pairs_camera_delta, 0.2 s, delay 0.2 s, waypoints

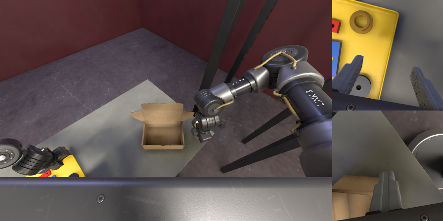R 169 138 660, 5 50 87, 30 82 -49, 0. L -518 244 621, -26 32 91, 69 -60 41, 72. Base. Head 0 56. Camera 765, 0 -56 -83

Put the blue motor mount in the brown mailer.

R: position x=-2 y=+3 z=-2 rotation rx=-3.0 ry=+6.5 rz=+15.3 grip=+1 | L: position x=-70 y=+25 z=-9 rotation rx=-0.1 ry=-3.9 rz=-6.3 | base forward=+0 left=+0 turn_left=+0.0
